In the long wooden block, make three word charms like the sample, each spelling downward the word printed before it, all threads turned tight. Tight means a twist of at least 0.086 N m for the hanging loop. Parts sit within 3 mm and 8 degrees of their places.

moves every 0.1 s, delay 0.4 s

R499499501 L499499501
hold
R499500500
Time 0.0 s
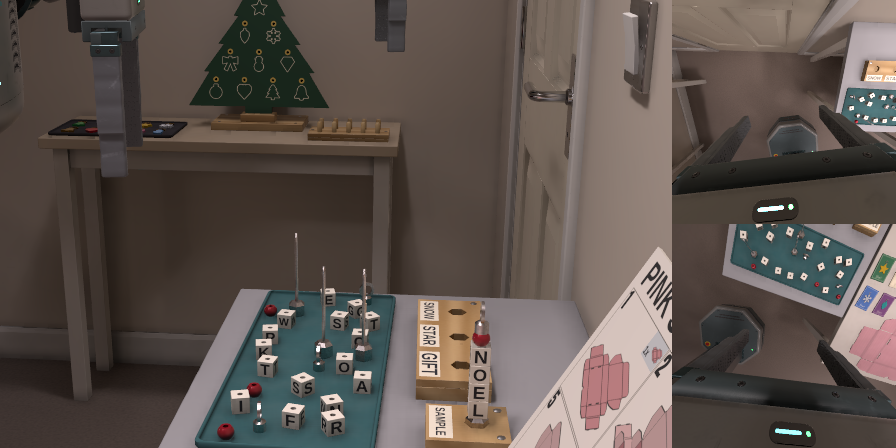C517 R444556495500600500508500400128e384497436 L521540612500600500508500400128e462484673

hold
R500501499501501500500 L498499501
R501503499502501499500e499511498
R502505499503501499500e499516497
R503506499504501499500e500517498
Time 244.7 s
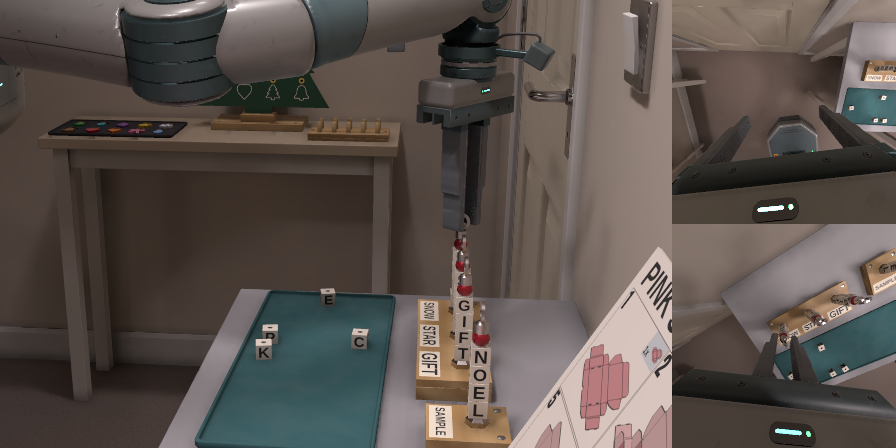C517 R538582520500600500441500419024e461524483 L520540612500600500508500400128e462484673

R499499500500488500500
hold
R499498501
R499498501
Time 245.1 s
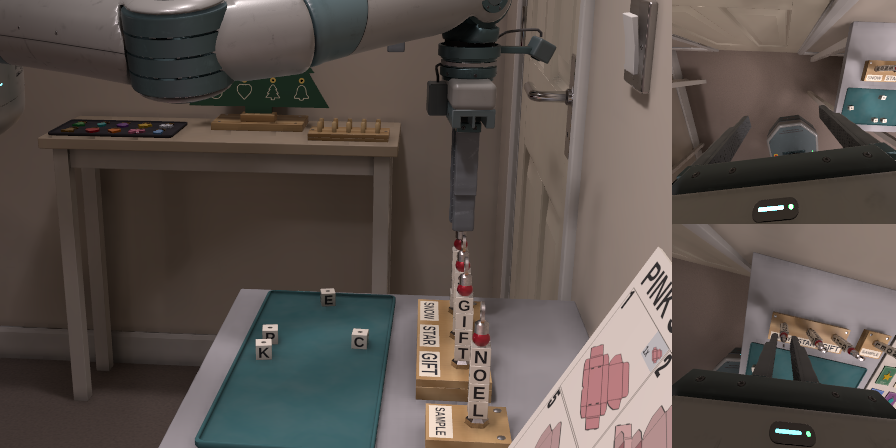C517 R537582520500600500503500400024e461524482 L520540612500600500508500400128e462484673

R499498501500500500476
hold
hold
hold
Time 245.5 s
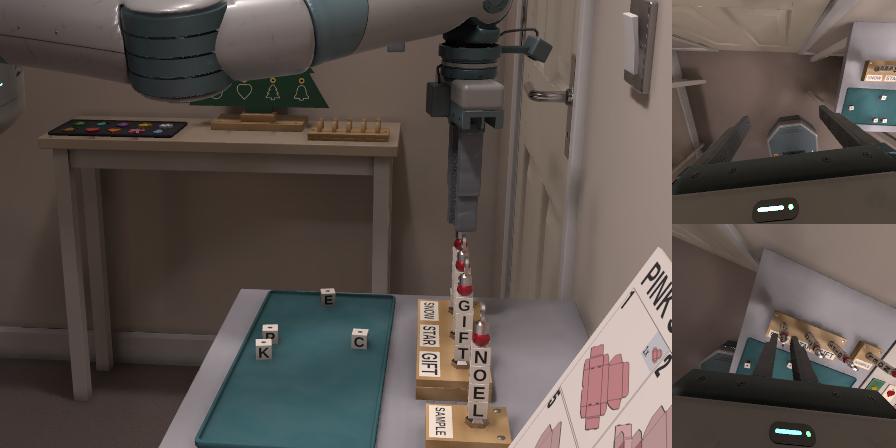C517 R538582520500600500514500401024e461524482 L521540612500600500508500400128e462484673

R499499501500512500500
R499499501500533500500
R499499501499553500500
R499499501499564500500
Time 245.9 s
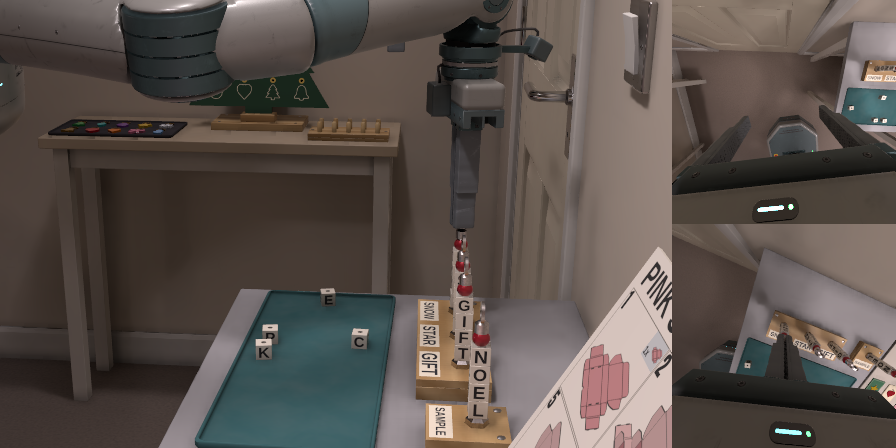C517 R538582520500600500514500401003e461524483 L520540612500600500508500400128e462484673

R499499501499568499500
R499499501500569499500
R499499500500569499500
R499499500500569499500
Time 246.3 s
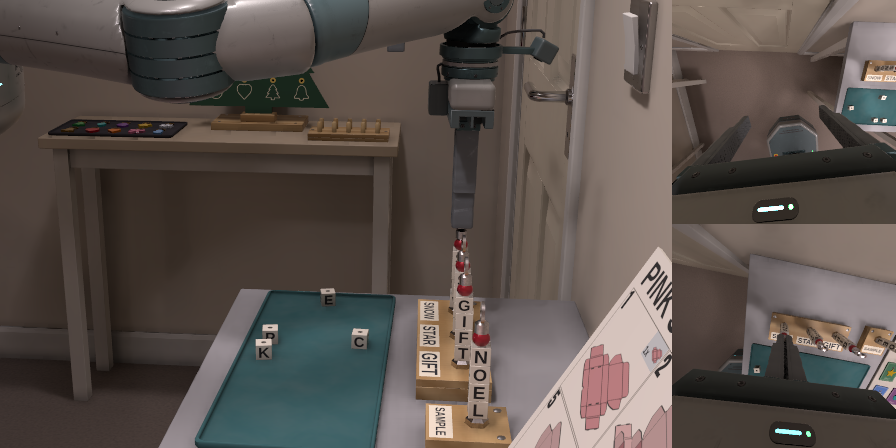C517 R538582520499600500485500401003e461524483 L520540612500600500508500400128e462484673

R499499500499569500500
R499499501499569500500
R499499501499569500500
R498498501499569500500
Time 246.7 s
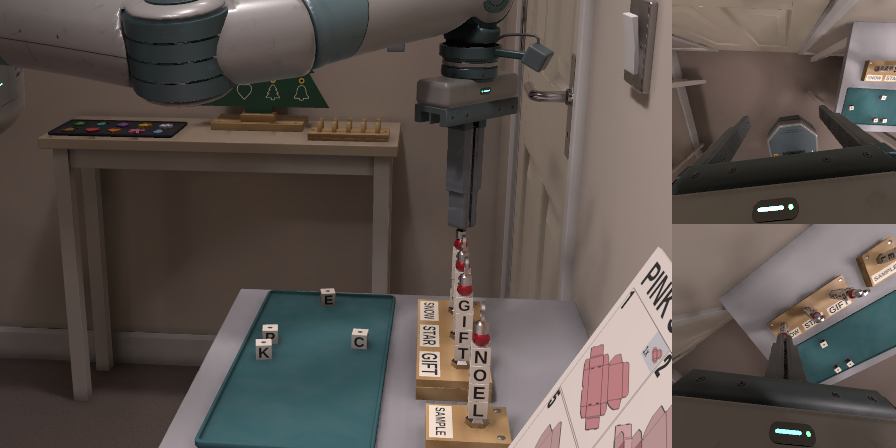C517 R538582520500600500420500440003e461525483 L520540612500600500508500400128e462484673

R498498500499569500500
R498498500499569500500
R499498500500569500500
R499498501499569500500
